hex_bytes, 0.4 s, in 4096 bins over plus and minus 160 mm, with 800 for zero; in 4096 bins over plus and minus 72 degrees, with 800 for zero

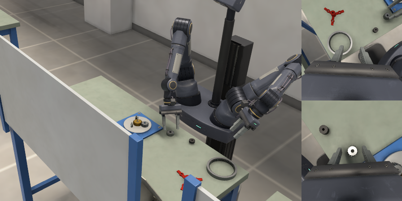R 168 1159 1585, 10 88 -46, -98 0 -21, 60. L 448 1034 1396, -57 82 -6, -12 0 99, 48. Base. Camera 1208, 3 53 85, 100 -5 0

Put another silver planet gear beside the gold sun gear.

7E78078278008008007488058028038008008008FB800800800
